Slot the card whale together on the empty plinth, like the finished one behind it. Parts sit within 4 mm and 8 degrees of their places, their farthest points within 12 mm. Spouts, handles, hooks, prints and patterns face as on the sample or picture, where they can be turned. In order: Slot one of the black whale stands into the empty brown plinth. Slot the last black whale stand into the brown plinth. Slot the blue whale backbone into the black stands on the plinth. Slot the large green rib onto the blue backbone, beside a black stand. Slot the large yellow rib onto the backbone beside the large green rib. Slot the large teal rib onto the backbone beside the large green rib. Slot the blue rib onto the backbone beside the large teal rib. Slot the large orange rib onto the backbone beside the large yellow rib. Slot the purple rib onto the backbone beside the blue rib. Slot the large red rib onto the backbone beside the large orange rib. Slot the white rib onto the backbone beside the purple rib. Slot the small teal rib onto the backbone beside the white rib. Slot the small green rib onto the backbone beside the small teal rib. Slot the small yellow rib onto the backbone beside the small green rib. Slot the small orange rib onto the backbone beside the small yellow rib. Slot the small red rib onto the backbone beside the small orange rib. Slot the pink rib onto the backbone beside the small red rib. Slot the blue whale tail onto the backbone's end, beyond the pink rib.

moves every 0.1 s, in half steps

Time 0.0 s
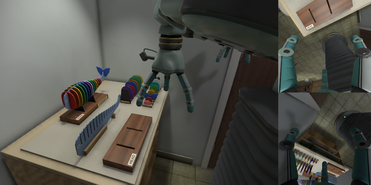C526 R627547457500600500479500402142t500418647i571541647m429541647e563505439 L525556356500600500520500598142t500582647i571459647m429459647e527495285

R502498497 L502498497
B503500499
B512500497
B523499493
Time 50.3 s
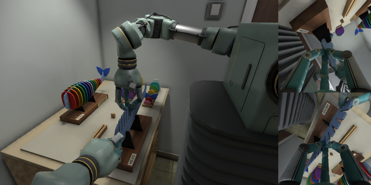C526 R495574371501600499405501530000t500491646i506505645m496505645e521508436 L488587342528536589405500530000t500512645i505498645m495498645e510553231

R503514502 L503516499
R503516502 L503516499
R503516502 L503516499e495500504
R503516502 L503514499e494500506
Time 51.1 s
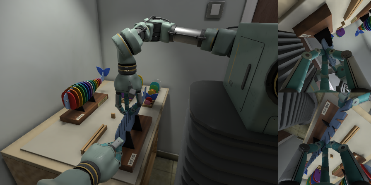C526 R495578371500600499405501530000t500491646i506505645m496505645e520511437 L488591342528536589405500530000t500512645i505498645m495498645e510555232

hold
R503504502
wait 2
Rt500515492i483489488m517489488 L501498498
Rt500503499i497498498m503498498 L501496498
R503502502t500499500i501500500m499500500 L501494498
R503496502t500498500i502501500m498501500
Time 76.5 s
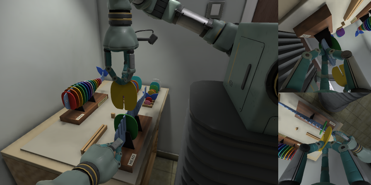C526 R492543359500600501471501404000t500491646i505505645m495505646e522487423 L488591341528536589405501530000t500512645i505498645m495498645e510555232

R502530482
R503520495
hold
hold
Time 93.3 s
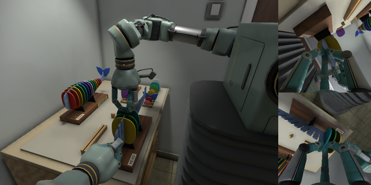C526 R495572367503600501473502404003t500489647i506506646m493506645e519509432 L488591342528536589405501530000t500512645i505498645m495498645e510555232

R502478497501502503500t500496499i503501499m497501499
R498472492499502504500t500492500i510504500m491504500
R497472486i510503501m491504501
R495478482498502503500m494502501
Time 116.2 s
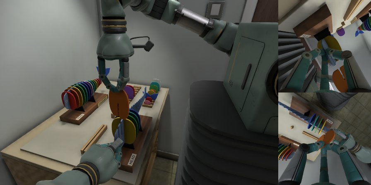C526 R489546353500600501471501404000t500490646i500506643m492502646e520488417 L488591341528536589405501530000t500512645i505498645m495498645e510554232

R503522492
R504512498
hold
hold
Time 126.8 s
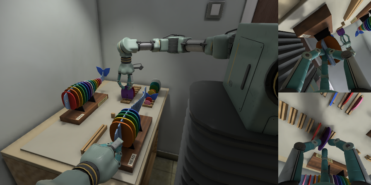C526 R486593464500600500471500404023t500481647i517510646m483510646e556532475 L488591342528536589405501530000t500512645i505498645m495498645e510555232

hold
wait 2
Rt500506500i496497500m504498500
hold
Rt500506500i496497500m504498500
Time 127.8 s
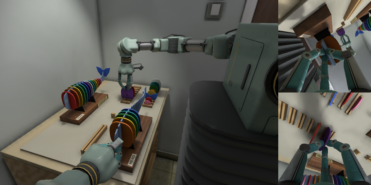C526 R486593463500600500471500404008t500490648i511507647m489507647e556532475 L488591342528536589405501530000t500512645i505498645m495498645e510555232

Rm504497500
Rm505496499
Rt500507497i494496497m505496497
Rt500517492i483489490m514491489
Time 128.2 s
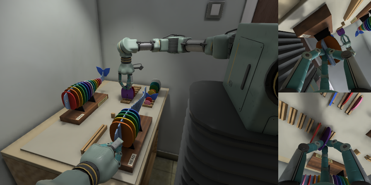C526 R486593464500600500471500404007t500488647i511507646m492505647e556532475 L488591342528536589405501530000t500512645i505498645m495498645e510555232

Rt500524486i475485482m523486481
R501488498t500525485i477484481m523483480
R501472498i479484482m521483481
R502454487t500523485
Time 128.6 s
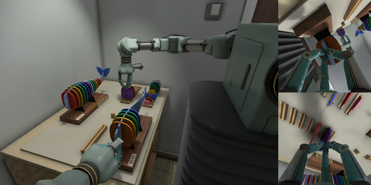C526 R486593464500600500471500404000t500492646i505505644m496505645e556532475 L488591342528536589405501530000t500512645i505498645m495498645e510555232

R507438468i477484481m523484480
R511430440
R515426414
R518426391
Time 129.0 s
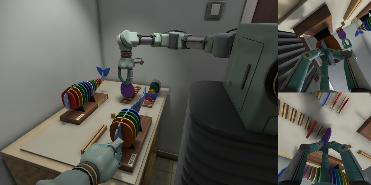C526 R487582456499600500471500404000t500491646i505505644m495505645e556526475 L488591342528536589405501530000t500512645i505498645m495498645e510555232

R518428380
R519432375
R520434374
R520436374
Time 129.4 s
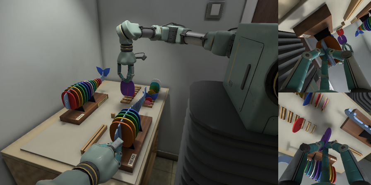C526 R489572437499600500471500404000t500491646i505505644m495505645e551517472 L488591342528536589405501530000t500512645i505498645m495498645e510555232

R520436374498500499500
R520436374
R520436374e446446444
R520436374
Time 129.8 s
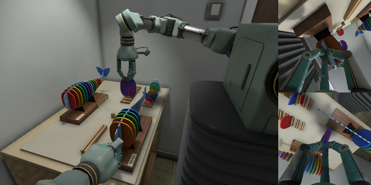C526 R492563419500600500471500404000t500491646i505505644m495505645e543507465 L488591342528536589405501530000t500512645i505498645m495498645e510555232

R520436374
R520438374
R520442374
R520450378
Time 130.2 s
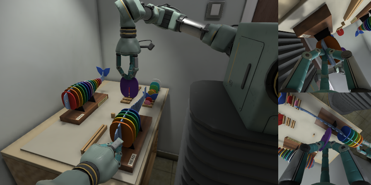C526 R495552396500600500471500404000t500491646i505505644m495505645e535497454 L488591342528536589405501530000t500512645i505498645m495498645e510554232

R518462387
R517480407
R511502433
R508514460
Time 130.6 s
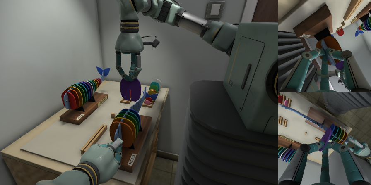C526 R497548381500600500471500404000t500491646i505505644m495505645e529491442 L488591341528536589405501530000t500512645i505498645m495498645e510554232

R505518482
R504512493
hold
hold
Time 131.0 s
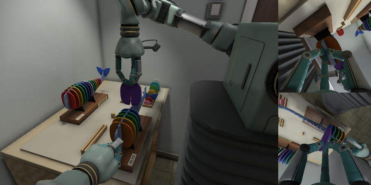C526 R497551377500600500471500404000t500491646i505505644m495505645e528492440 L488591342528536589405501530000t500511645i505497645m495498645e510554232

hold
R503498502
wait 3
R502498504
hold
hold
R502500504502498497500
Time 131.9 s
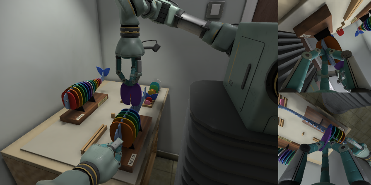C526 R497551377500600500471500404000t500491646i505505644m495505645e528492441 L488591342528536589405501530000t500511645i505497645m495498645e510554232

R501504503503498495500
R502516501e488520492
R503528499502500497500
R504542501
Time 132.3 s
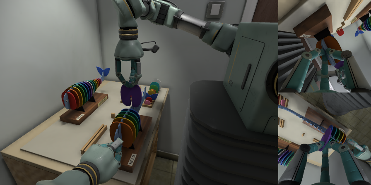C526 R497553377503600501472502404000t500491646i505505644m495505645e526494440 L488591341528536589405501530000t500511645i505497645m495498645e510555232

R503550502
R503556502
R503558502
R503556502
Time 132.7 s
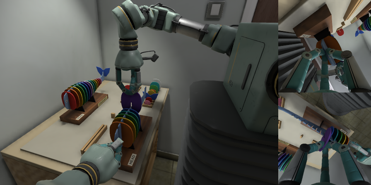C526 R497561377503600502472503404000t500491646i505505644m495505645e525500440 L488591341528536589405501530000t500512645i505498645m495498645e510555232

R503550502
R503546502
R503542502
R505540503
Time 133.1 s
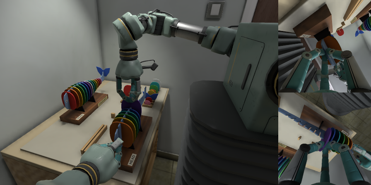C526 R497568377503600502472502404000t500491646i505505644m495505645e524505441 L488591341528536589405501530000t500512645i505498645m495498645e510555232

R505536503
R503526502
R503516502
hold
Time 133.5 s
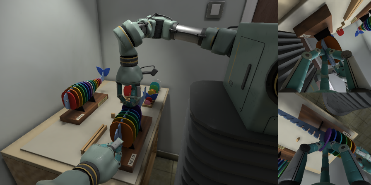C526 R497573377503600502472502404000t500491646i505505644m495505645e523508441 L488591342528536589405501530000t500512645i505498645m495498645e510555232

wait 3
R503500502t500512493i488491491m513491491
R503498502t500501500i499500500m501500500
Rt500498500i501501500m499501500
R503494502t500497500i502501500m498501500
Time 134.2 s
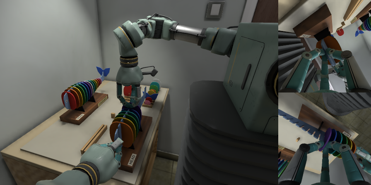C526 R497573377503600502472503404004t500489647i507507645m493507646e523508441 L488591342528536589405501530000t500512645i505497645m495498645e510555232

R503486499t500497499i503501499m497501499
R502478497499500502500t500492500i507503500m493502500
R500472490498500503500i510503501m490503500e499492497
R498470484497500505500t500494500i508502502m492502501e497492491
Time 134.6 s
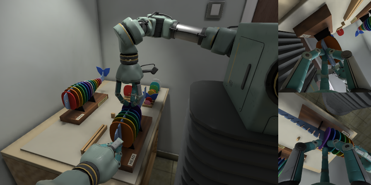C526 R497570377502600501472502404019t500482647i514510645m486509645e523507441 L488591342528536589405501530000t500512645i505498645m495498645e510554232

R497478479
R499488480498502503500t500499500i501500501
R498502484
R501514491499500502500
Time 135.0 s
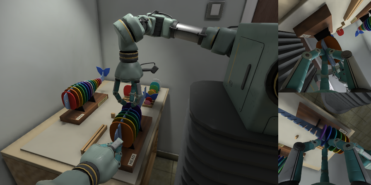C526 R496569373500600500471500404023t500480646i517510647m483510646e522506439 L488591341528536589405501530000t500512645i505498645m495498645e510555232

R502524497
R503528499
R502530501
R502526501
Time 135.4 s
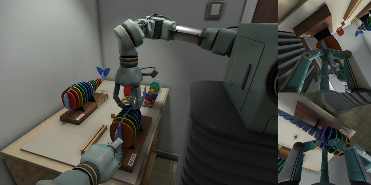C526 R496573373500600500471500404023t500480646i517510647m483510646e522509438 L488591341528536589405501530000t500512645i505498645m495498645e510555232

R502518501
R503506502
R503482502t500499501
R503456502
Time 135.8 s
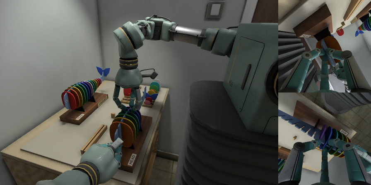C526 R496573373500600500472500404023t500480647i517510647m483510646e522510438 L488591341528536589405501530000t500511645i505497645m495498645e510555232

R502424511
R502406526
R499414555e533450537
R496436584e542476560
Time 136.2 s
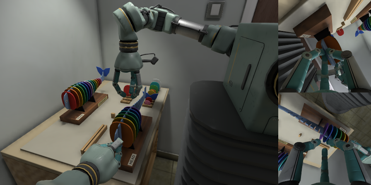C526 R496561376500600500472500404024t500479647i517510647m483510646e525500440 L488591341528536589405501530000t500512645i505498645m495498645e510555232

R492472615
R491502634
R490526643
R490540643
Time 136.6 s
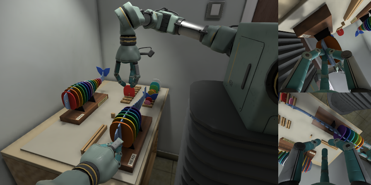C526 R494559395500600500472500404024t500479647i517510647m483510646e534502454 L488591341528536589405501530000t500511645i505497645m495498645e510554232

R491548641
R491552641t500501499
R491552641
R491552641e558566556
